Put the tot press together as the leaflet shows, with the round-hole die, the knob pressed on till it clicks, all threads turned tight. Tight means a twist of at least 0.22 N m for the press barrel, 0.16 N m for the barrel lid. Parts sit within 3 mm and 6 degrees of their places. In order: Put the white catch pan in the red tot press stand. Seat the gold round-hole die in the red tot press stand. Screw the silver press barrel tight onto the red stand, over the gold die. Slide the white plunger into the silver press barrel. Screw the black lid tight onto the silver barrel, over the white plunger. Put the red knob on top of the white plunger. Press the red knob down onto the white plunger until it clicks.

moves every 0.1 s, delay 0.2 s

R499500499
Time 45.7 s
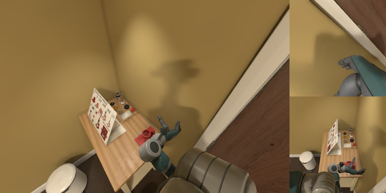C540 R535619339507515599594532489096t515488623i521606624m504606625r487607622l472604602e565635248

hold
Ri501500500r500489501l500498501
Ri502500500m501500500r500458494l502476507
Rm502500500r502436467l506446496
Rm502500500r503447447l507438468
Ri501500500r502475452l504460454
Rl502486464
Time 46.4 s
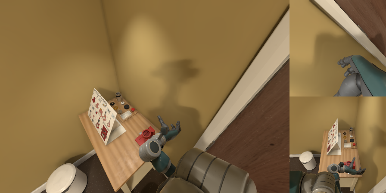C540 R535619339507516599594532489096t515488623i523605624m505606625r488565615l474580609e565635248

Rr500500493l501500485
Rr500500498l501500497
Rl501500498 B501503500
Rr500500499 B503511500
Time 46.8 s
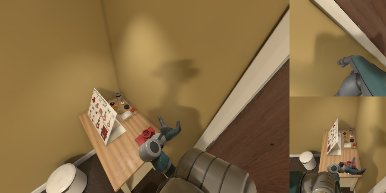C540 R535619339507516599594532489096t515488623i524605624m506606625r490540568l478538564e565635248

Rl500500498 B506522501
Rl500500498 B510533502
B513543502
B515552502
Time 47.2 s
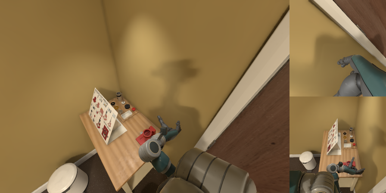C540 R534619339507516599594532489096t515488623i524605624m506606625r490540566l479538562e562635247

Rl500501499 B516558502
B517562502
B518565502
B519566503
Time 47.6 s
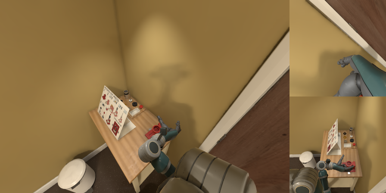C540 R534619339507515599594532489096t515488623i524605624m506606625r490540566l478539560e562635246

B519565503
B517561502
B516556502
B514549502
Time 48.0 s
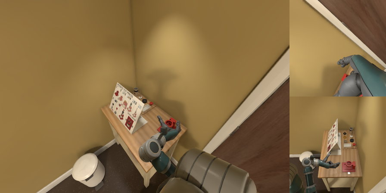C540 R535619339507515599594532489096t515488623i524605624m506606625r490540566l478539560e566635248

B512541502
B509532501
B506522501
B503511500
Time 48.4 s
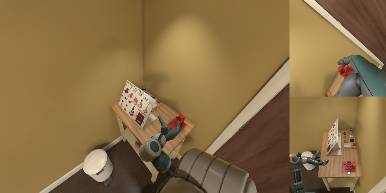C540 R535619340507515599594531489096t515488623i524605624m506606625r490540566l478539560e567635249

B504502500
B509497500
B518496501
B528496501
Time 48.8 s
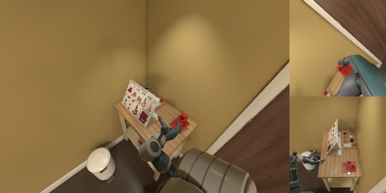C540 R535619340507515599594532489096t515488623i524605624m506606625r490540566l478539560e566635250

B537495501
B544494502
B549493502
B554492502
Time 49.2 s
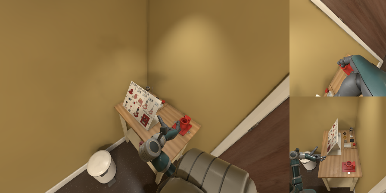C540 R534619340507515599594532489096t515488623i524605624m506606625r490540566l478539560e563636252

B557490501
B560490502
B561490502
B561491502
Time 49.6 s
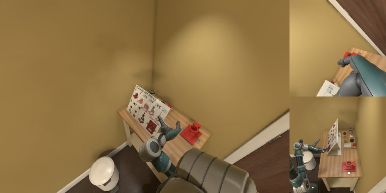C540 R535619339507515599594532489096t515488623i524605624m506606625r490540566l478539560e565635249

B559491502
B556491502
B552492502
B546493501
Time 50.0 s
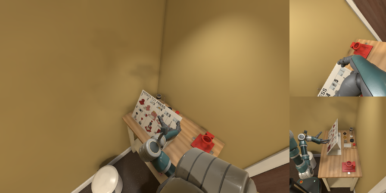C540 R535619339507516599594532489096t515488623i524605624m506606625r490540566l478539560e564635250

B539494501
B532494501
B524496501
B516497500
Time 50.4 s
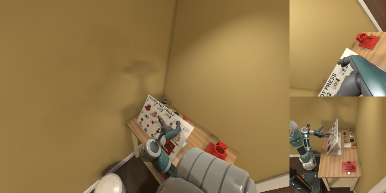C540 R535619339507516599594531489096t515488623i524605624m506606625r490540566l478539560e565635249

hold
hold
hold
hold
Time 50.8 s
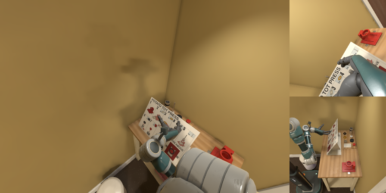C540 R535619339507516599594531489096t515488623i524605624m506606625r490540566l478539560e566635247

hold
hold
R497477510513499495500t500505501i500492501m500495500e493503500
R495455520527499491500t500510501i500486501m500489500
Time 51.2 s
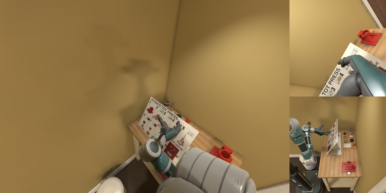C540 R535619339507516599594532489096t515488623i524605624m506606625r490540566l478539560e565635249

R493445524533498488500t500511501i500486501m500488500
R492444524534497487500t500513500i500489500m500488500
R487443518533496485500t500512500i500489500m500488500e514492541
R481443511533495483500t500513500i500489500m500488500e516489543
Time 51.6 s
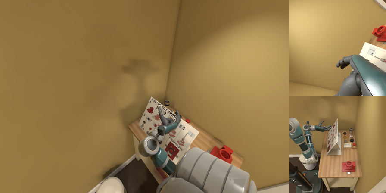C540 R533600348504479598598521500080t515498624i524591626m506595625r490540566l478539560e566636258

R474446505532494480500t500514500i500489500m500488500e517485543
R470450502531493478500t500512500i500488500m500488500e518481543
R465456499529492476500t500510500i500488500m500488500e518477542
R461462498527492474500t500509500i500487500m500488500e518473542
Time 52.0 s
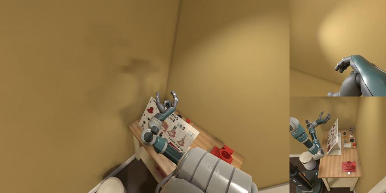C540 R524575351486438577599492511051t515514624i524578626m506581625r490540566l478539560e572630276

R457471497525493472500t500509500i500489500m500488500e518469541
R455479497523494470500t500510500i500494500m500489500e518465540
R453490498520494468500t500509500i500496500m500495500e517462537
R453499501518495466500t500504500m500497500e516460534
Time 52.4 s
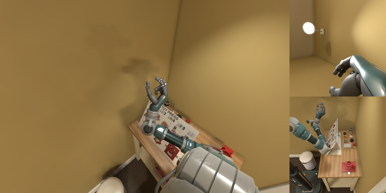C540 R506560350453426547587451510025t515525624i524563626m506566626r490540566l478539560e579618293

R454508504515496465500t500504500e514458531
R457517508514498464500t500506498i499496498m500495498r500500499l501500499e512457529
R461526512512499463500t500502500i500500499m500499500l501500500e509457526
R466533516511500463500e507458523
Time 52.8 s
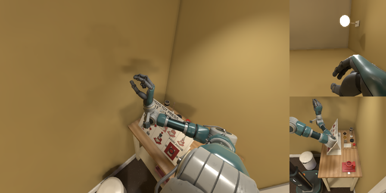C540 R487560350422445529558418499015t515531624i524561626m506562626r490540566l478539560e583606303

R474539519509501463500i501502501
R481545521508501462500
R490549523508501462500
R499551523507501462500
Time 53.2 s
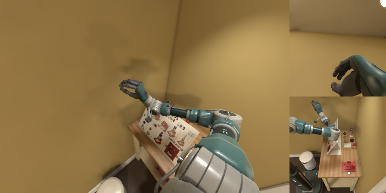C540 R471577359403494523502401483013t515533624i524561625m506561625r490540566l479539560e586585315

R509551522506500462500
R518549520505499461500
R530545517503497461500
R541539514500497462500
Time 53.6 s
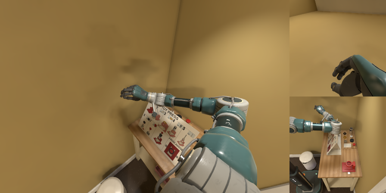C540 R472600369414544525451417474013t515533625i524561625m506561626r490540566l479539560e586571318

R552527510497499465500
R558514507494501469500
R561499505492504475500
R561488504491508481500
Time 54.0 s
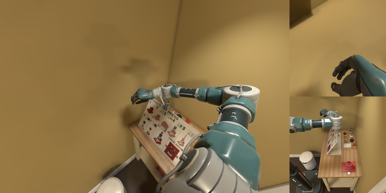C540 R489615375442578523419448473013t515533625i524561625m506561626r490540566l479539560e588561318

R560479504491513488500
R559474504491517494500
R559473504493522501500
R560476505494525506500
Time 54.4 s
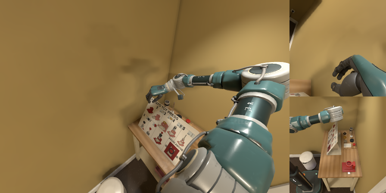C540 R518611378469594517405470492013t515533625i524561625m506561626r490540566l479539560e590533309

R561487506495529511500
R561501508495531513500
R556521509495530512500
R548537508496526509500e515527493
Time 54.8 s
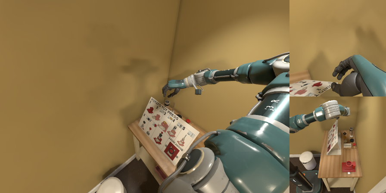C540 R541603381467592520411463525013t515533625i524561625m506561626r490540566l479539560e595526300

R538550505496522505500
R530556502495517500500
R525558497494512495500
R522556494494509493500
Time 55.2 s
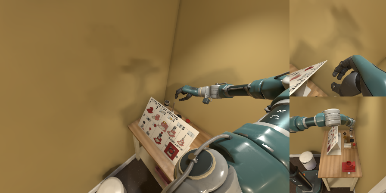C540 R562617384462588528434453558013t515533625i524561625m506561626r490540566l479539560e601535295

R520550492495507492500
R517543491495504491500
R515536490496503491500
R513531491496502492500
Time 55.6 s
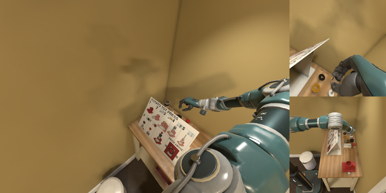C540 R574643382475594524440465572013t515533625i524561625m506561626r490540566l479539560e600546301

R507518494
R502506497
hold
hold
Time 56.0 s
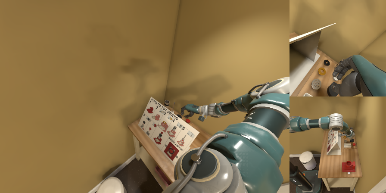C540 R579654380483597520439474575013t515533625i524561625m506561626r490540566l479539560e598549304

hold
R499499498
R499499497
hold
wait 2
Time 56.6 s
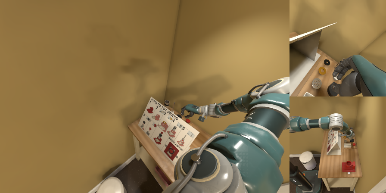C540 R579653379483597520439474575013t515533625i524561625m506561626r490540566l479539560e599548304

R501513502
R503527504
R504534506
R505534506500501499500
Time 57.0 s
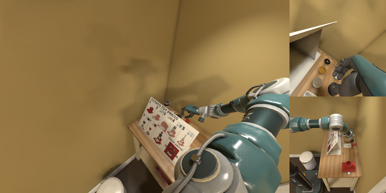C540 R580657380483597520439474575013t515533625i524561625m506561626r490540566l479539560e598550305

R505535505
R505535504499501498500
R502535505495501495500
R498534506490501492500
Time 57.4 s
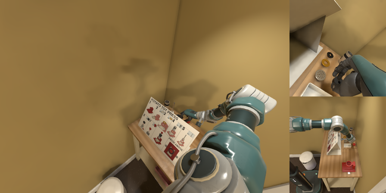C540 R582674383484597519439475576013t515533625i524561625m506561626r490540566l479539560e589565316

R495534507488500490500
R494532506488500489500
R495527503491500492500
R498520500
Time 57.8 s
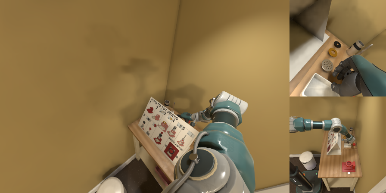C540 R581687385495600506438492578013t515533625i524561625m506561626r490540566l479539560e582574321

R500511498
R500503498
R499503498t499499500
hold
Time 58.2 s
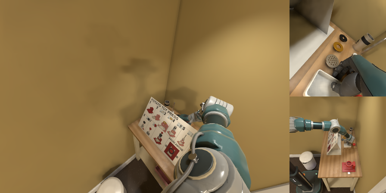C540 R581694387500600500438500579012t516534624i524561625m506561626r490540566l479539560e576582324

Rt499502500i500497500m500497500
R499505498t499503501i500495500m500495500
R499507498i500494500m500495500
R498508498t498504500i500494500m500494500
R497509499t498505500i500494500m500494500
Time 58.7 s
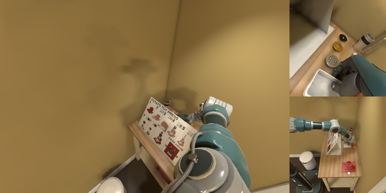C540 R582694387500600500438500579009t517535624i524559626m506558626r490540566l479539560e576583324

hold
Rt497505499i499498499m500500499
Rt497506498i499496499m500496498
Rt499517493i497491496m499491495r500501498l500500498
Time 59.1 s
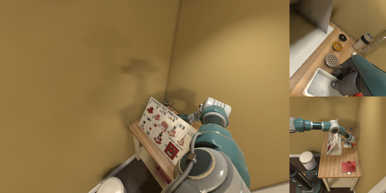C540 R582694388500600500438500579001t518537625i525553626m506553627r490540566l479539560e576584325

R499500501500500500500t500526488i496486494m499486493r500500497
Rt501529487i496485493m499485492l501500497
Rr500500497
Rm499487493r500500497l501500498
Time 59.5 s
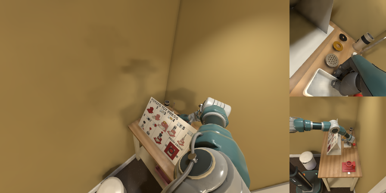C540 R582694388500600499438501579000t517539624i524551626m506552625r490540564l479539558e576583325

Rl500500498
R499498498500500500500t501529487r500500497l500500498
hold
Rm499488493r500501497l500501498
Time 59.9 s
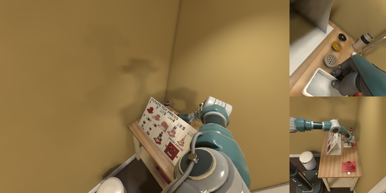C540 R582694387500600499439501579000t518538624i527550625m506551625r490540561l479540555e576582324

hold
hold
R498504496501500500500t500517494i495492497m500493497
R497508494501499500500t500502500i499499500m500499500r500500501l500499501
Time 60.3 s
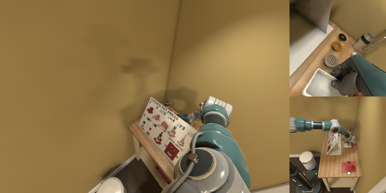C540 R582694387500600499438501579000t518538624i527550625m506551625r490541558l478540553e576582324

R497509493t500499500i500501500m500501500
Rt500498500i501501499m500501499
R497509495500500500500t500497500i501501499m500501499
Rt500495500i500501499m500502499
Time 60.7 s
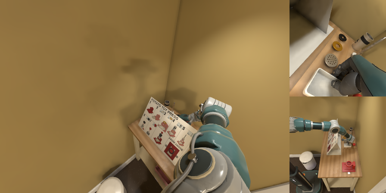C540 R582694388500600500438500579000t518538624i528552626m506553626r490541559l478540554e576583324

Rt499490501i499508500m500508500r500500502l501500502
Rt498489501i497509499m500508499r500498503l501499502
Rt498488502i497508500m500506500r500498503l501499503
Rt497487503i497503500m500501500r500500502
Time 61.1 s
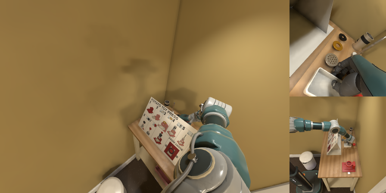C540 R582694387500600500439500579007t517538622i527559625m506560625r490540561l479539555e576583324

R498504496t497486503i498500501r500500502l500500502
R499491495502499501500t497486503r500500502
R501475494505499504500t498485503i499499500r500500502l500500502
R503465493509500508500t500496501
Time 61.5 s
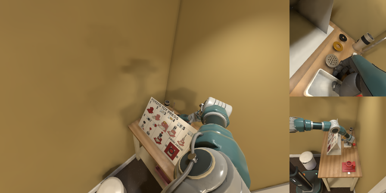C540 R582693386500600501438499578018t514529624i524562625m506561625r491539563l479539558e577581323

R504465490512500510500t501507500r500501501
R503472490512500509500t502510499r500501501
R503479494510501508500
R501489497r499500501
